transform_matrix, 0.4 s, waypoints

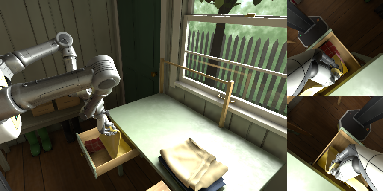R 568 -92 922, 77 3 -64, -63 -3 -77, 0, tips 19 50 132, 27 61 136, 7 60 136, -11 53 132. L 569 127 924, 77 -4 -64, 64 -4 77, 0, tips 19 -49 132, 28 -62 136, 7 -60 136, -11 -53 132. Base. Camera 264 -901 1598, 48 75 -46, 83 -55 -2
right matrix: 0.043 -0.635 0.772 0.568 -0.999 -0.027 0.034 -0.092 -0.001 -0.772 -0.635 0.922; gripper: 0.000; thumb: 0.019 0.050 0.132; index: 0.027 0.061 0.136; middle: 0.007 0.060 0.136; ring: -0.011 0.053 0.132
left matrix: 0.054 0.636 0.770 0.569 0.999 -0.036 -0.041 0.127 0.001 0.771 -0.637 0.924; gripper: 0.000; thumb: 0.019 -0.049 0.132; index: 0.028 -0.062 0.136; middle: 0.007 -0.060 0.136; ring: -0.011 -0.053 0.132
base: 0.000 0.000 0.000

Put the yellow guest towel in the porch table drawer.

right matrix: 0.047 -0.809 0.586 0.646 -0.999 -0.038 0.027 -0.092 0.001 -0.587 -0.810 0.853; thumb: 0.023 0.083 0.113; index: 0.020 0.035 0.124; middle: 0.006 0.046 0.129
left matrix: 0.056 0.807 0.588 0.647 0.998 -0.044 -0.035 0.127 -0.002 0.589 -0.808 0.855; thumb: 0.023 -0.082 0.113; index: 0.020 -0.036 0.124; middle: 0.006 -0.046 0.128
